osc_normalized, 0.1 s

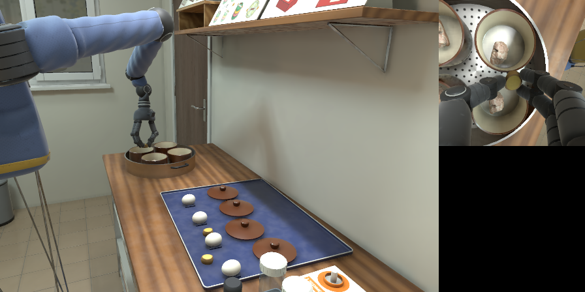R 686 206 134, -16 -23 -96, -99 4 15, 19, tips 0 -21 176, 15 22 178, -15 19 178. Base. Camera -81 -1188 599, 64 71 -29, 74 -67 2

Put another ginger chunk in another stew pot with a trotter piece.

[0.028, 0.090, -0.061, -0.004, 0.001, -0.016, 0.94, 0.000, 0.000, 0.000, 0.000, 0.000, 0.000, 0.000, 0.000, 0.000, 0.000, 0.000, 0.000]
